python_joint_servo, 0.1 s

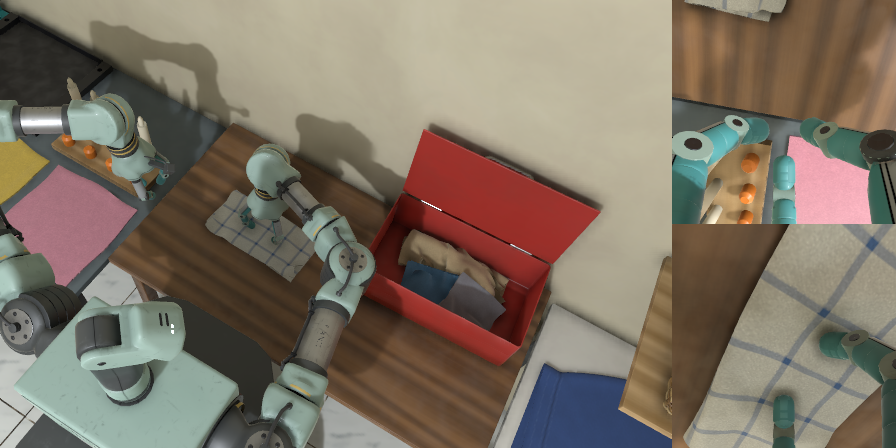R joints 86 -3 -86 68 121 -112 -69, 525 87 16, 0 0 -100, -100 5 0, 101, tips 0 -99 137, 33 19 146, -33 19 146. L joints 132 66 -123 122 131 -92 116, 413 319 134, 14 -10 -98, -79 -61 -5, 27, tips 0 22 146, 19 -11 147, -18 -10 146. Torso joints 249. Base. Camera -84 -304 1232, 49 18 -85, 49 -87 10
right.servo_j([1.492, -0.050, -1.505, 1.193, 2.109, -1.956, -1.213])
right.gripper.move(0.101)
right.move_thumb(0.000, -0.099, 0.137)
right.move_index(0.033, 0.019, 0.146)
right.move_middle(-0.033, 0.019, 0.146)
left.servo_j([2.301, 1.150, -2.146, 2.136, 2.290, -1.606, 2.029])
left.gripper.move(0.027)
left.move_thumb(0.000, 0.022, 0.146)
left.move_index(0.019, -0.011, 0.147)
left.move_middle(-0.018, -0.010, 0.146)
torso.move(0.249)
base.move(0.000, 0.000, 0.000)

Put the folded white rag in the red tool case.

right.servo_j([1.488, -0.049, -1.506, 1.194, 2.102, -1.952, -1.214])
right.gripper.move(0.097)
right.move_thumb(0.000, -0.103, 0.135)
right.move_index(0.029, 0.017, 0.148)
right.move_middle(-0.029, 0.017, 0.148)
left.servo_j([2.300, 1.149, -2.146, 2.134, 2.290, -1.606, 2.029])
left.move_thumb(0.000, 0.022, 0.147)
left.move_index(0.019, -0.011, 0.146)
left.move_middle(-0.019, -0.011, 0.146)
